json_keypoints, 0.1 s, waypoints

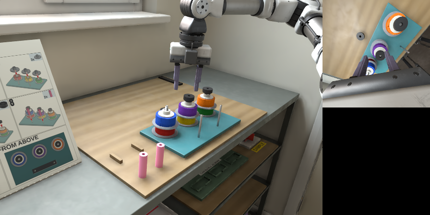R 627 47 132, 0 0 -100, -75 -66 0, 48. Base. Camera 185 676 404, 59 -70 -41, -74 -67 7
{"arm": {"points": [627.4, 47.1, 252.4, 653.1, 69.4, 132.4, 601.9, 24.7, 132.4]}, "base": [0.0, 0.0, 0.000]}

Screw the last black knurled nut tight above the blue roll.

{"arm": {"points": [665.6, 45.3, 231.2, 666.3, 79.5, 111.2, 664.5, 11.2, 111.2]}, "base": [-0.1, -0.4, 0.000]}
